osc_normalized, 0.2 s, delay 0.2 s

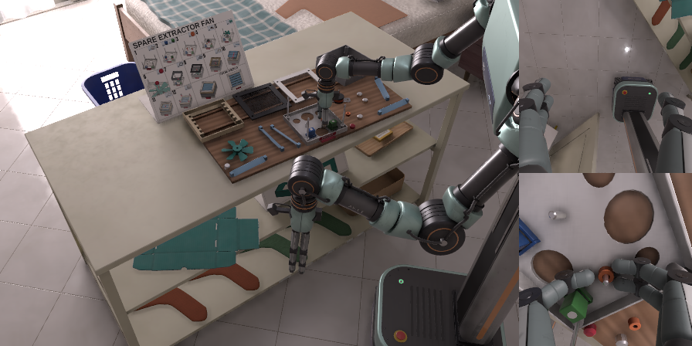R 525 -369 15, 0 -1 -100, 17 -99 1, 19, tips 0 -21 129, 12 15 131, -12 16 131. L 512 318 193, 0 0 -100, 0 -100 0, 126, tips 0 75 145, 12 -74 147, -12 -74 147. Base. Camera 442 1077 1214, 15 -68 -71, -98 -20 -2

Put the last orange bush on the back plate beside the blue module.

[0.000, 0.000, 0.114, 0.000, 0.002, 0.014, 0.63, 0.000, 0.015, 0.000, 0.000, 0.000, 0.000, 0.000, 0.000, 0.000, 0.000, 0.000, 0.000, 0.000, 0.000, 0.000, -1.00, 0.000, 0.000, 0.000, 0.000, 0.000, 0.000, 0.000, 0.000, 0.000, 0.000, 0.000, 0.000]
